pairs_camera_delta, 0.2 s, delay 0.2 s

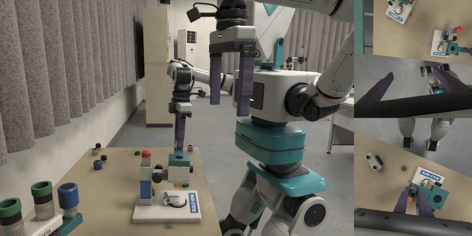R 7 98 956, -5 97 24, 24 24 -94, 25. L 117 -31 574, 0 97 24, -27 -23 94, 128. Base. Camera 1284, 0 -97 -24

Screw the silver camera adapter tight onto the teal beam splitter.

R: position x=+0 y=+0 z=+0 rotation rx=-2.2 ry=+51.0 rz=+12.2 grip=-25 | L: position x=+0 y=+0 z=+0 | base forward=+0 left=+0 turn_left=+0.0
